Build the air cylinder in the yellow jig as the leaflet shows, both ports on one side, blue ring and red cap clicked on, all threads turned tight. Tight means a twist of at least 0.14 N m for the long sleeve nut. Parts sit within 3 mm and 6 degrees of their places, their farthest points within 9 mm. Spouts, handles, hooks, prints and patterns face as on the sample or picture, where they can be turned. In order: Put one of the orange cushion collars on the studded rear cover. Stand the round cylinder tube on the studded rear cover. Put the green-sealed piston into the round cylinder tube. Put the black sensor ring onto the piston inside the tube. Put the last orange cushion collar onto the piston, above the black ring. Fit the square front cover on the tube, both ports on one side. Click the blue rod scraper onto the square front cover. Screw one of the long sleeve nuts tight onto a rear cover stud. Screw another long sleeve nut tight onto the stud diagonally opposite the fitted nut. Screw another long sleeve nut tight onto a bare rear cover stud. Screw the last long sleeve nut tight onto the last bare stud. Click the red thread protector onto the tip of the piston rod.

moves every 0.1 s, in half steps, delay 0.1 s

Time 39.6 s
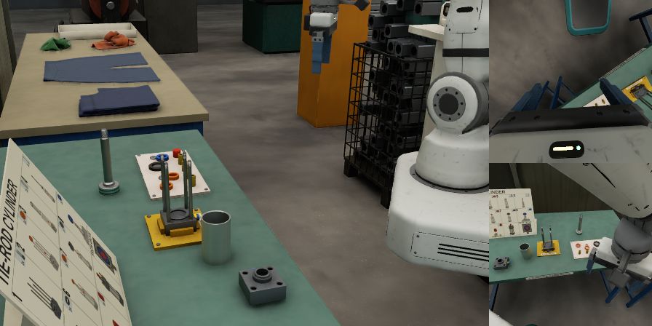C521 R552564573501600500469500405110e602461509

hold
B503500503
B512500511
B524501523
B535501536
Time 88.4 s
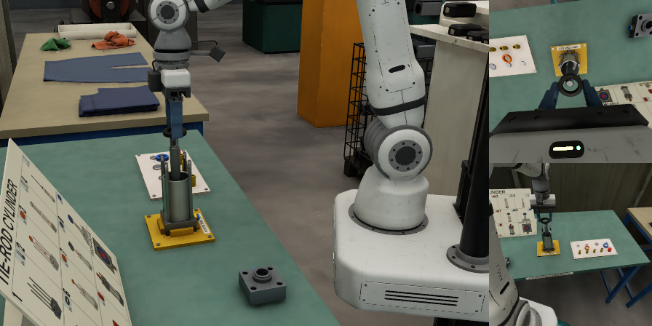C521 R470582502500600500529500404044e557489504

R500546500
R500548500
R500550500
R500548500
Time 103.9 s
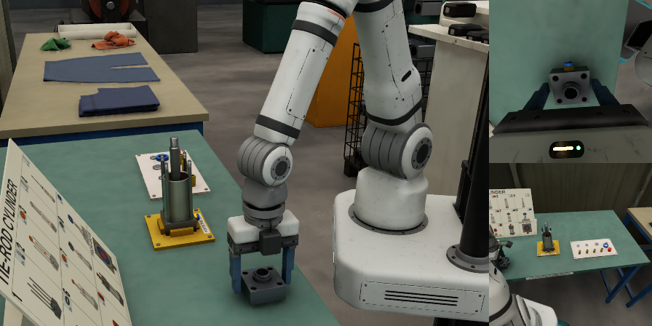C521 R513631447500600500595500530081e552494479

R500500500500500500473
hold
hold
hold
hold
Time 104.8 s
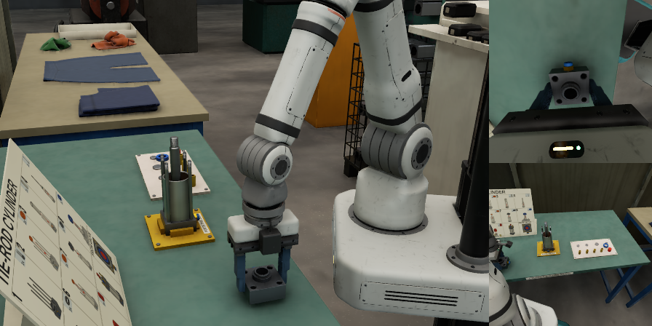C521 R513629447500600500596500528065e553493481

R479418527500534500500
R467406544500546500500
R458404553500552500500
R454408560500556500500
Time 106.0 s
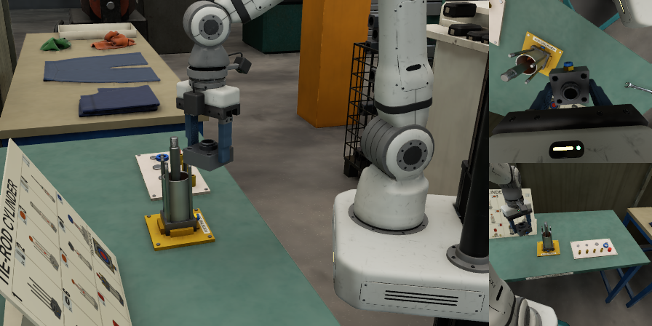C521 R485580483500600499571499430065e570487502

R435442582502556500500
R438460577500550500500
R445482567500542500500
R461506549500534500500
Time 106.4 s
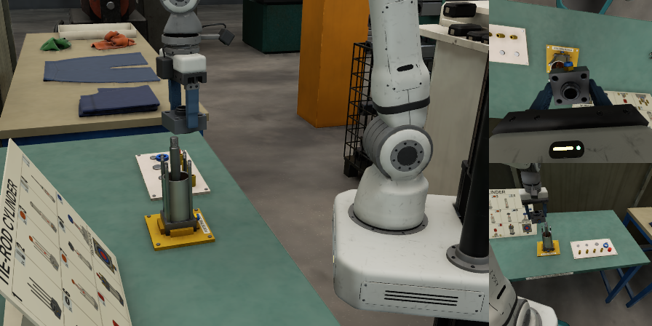C521 R473572498500600499543499410065e563488503

R477526529502528500500
R489530513500518500500
hold
hold
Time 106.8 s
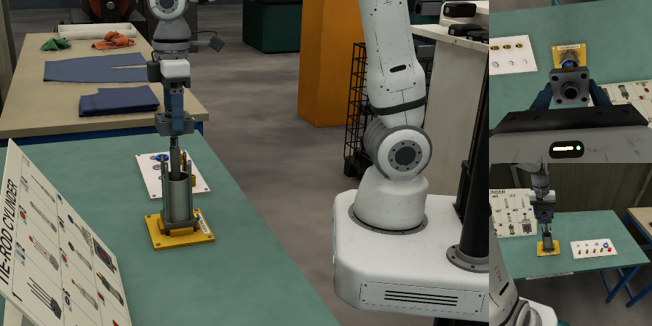C521 R470577502500600499530499405065e559489504

hold
hold
R500504500502502500500
R502512500504502500500
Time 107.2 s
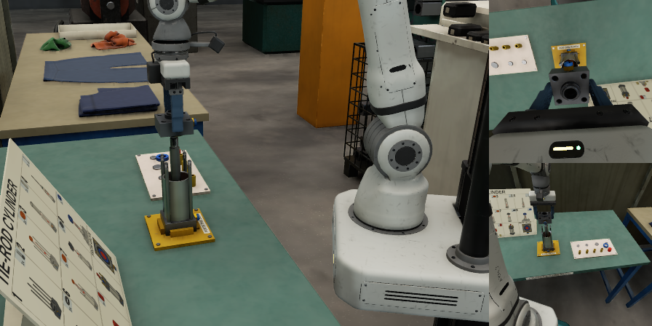C521 R470577502500600500530500404065e559489504

R502522500
R500526500
R500530500500502500500
R500530500
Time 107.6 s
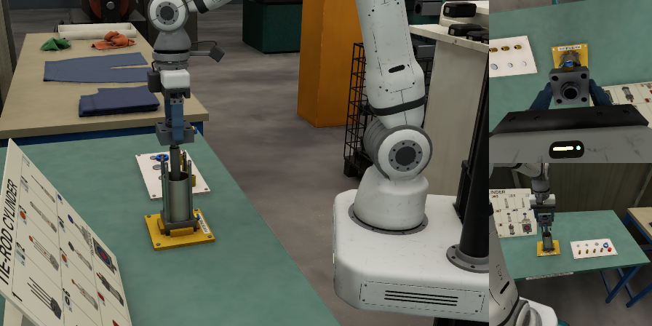C521 R470583502500600501529501404065e557489503

R502530500
R500528502
R500530502
R500532500
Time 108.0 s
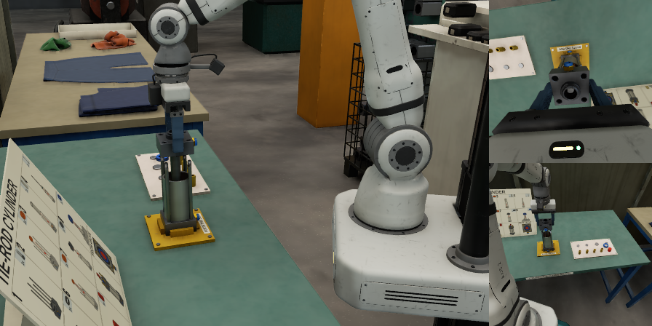C521 R470589502500600501528501404065e554490503

R502532500
R500532500
R500536502
R500534502
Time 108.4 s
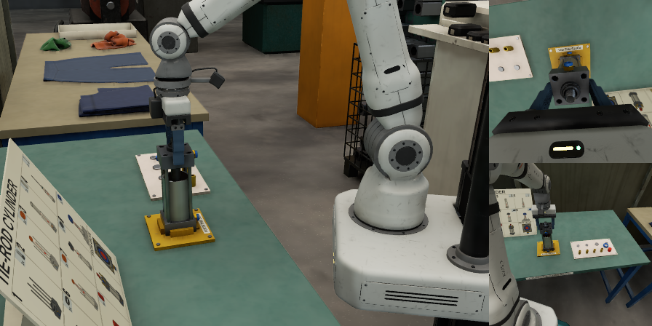C521 R470596502501600501529501404065e551491503

R500528502
R500524502
R500522502
R500518502
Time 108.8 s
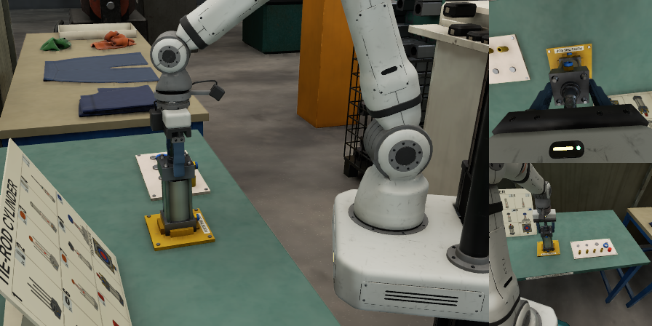C521 R470602502500600501529501404065e549492503

hold
R500504502
hold
hold
R500500500
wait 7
R500500500500500500510
R500500500500500500506
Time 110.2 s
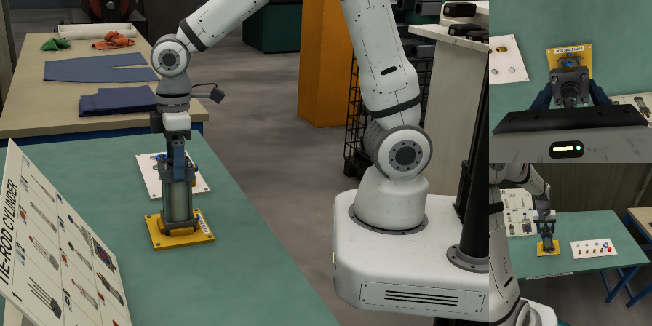C521 R470602502500600501529501404065e549492503

hold
hold
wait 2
R500476502
R500452502
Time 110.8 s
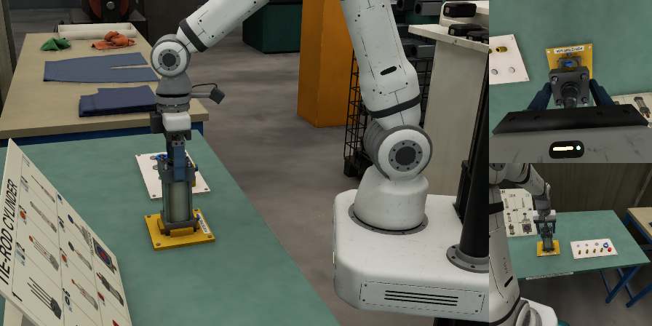C521 R470601502500600501529501404071e549492503

R500432502
R502428500
R500428502
R499432508
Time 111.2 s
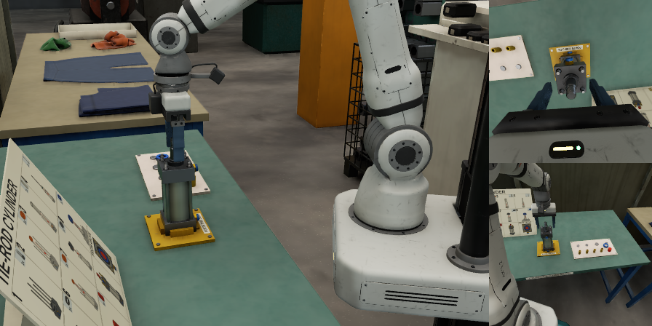C521 R470586502500600501529501404071e556490504

R493448529
R486466552500502500500
R479492581
R475512599500502500500
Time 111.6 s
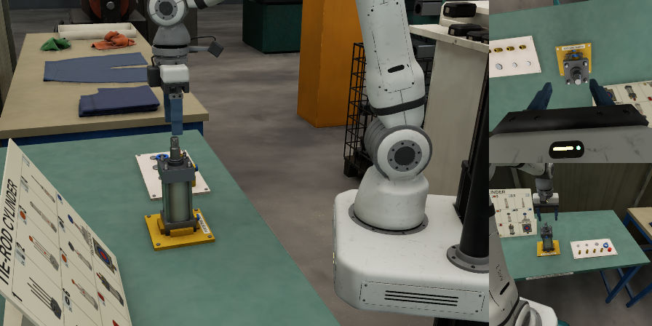C521 R469579510500600501528501404071e556489506

R474530610500502500500
R474538610
R474544608500502502500
R474548606500504502500
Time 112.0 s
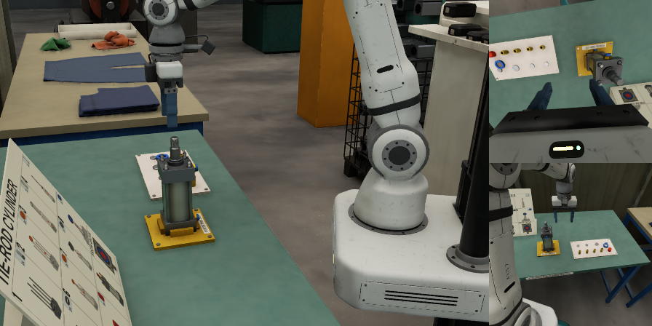C521 R464585531501600500527500404071e547493513

R474552606
R476554603502502500500
R476554603502502500500
R475556601
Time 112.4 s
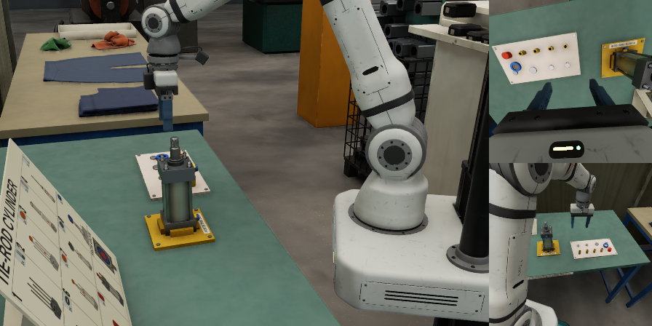C521 R459595552500600500525500403071e537499522

R475558601500502502500
R475560599500504500500
R477562599
R477564597
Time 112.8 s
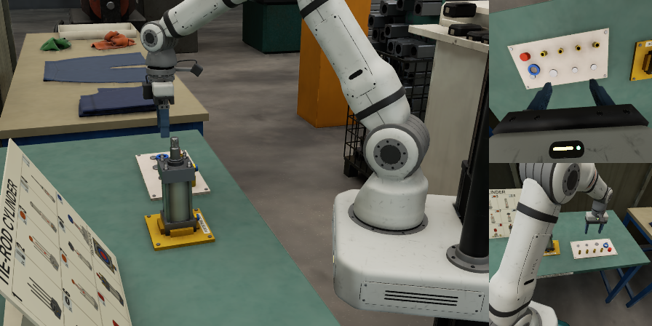C521 R454609575501600499523499403071e526508534

R476564593502502502500
R478562587
R484554568500502502500
R489542548
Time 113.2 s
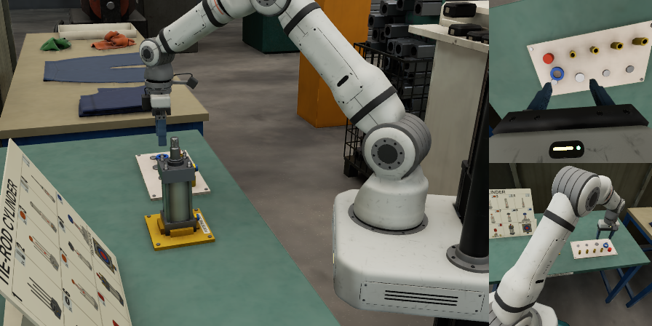C521 R450620591500600500522500402071e519520546

R495522523
hold
hold
hold
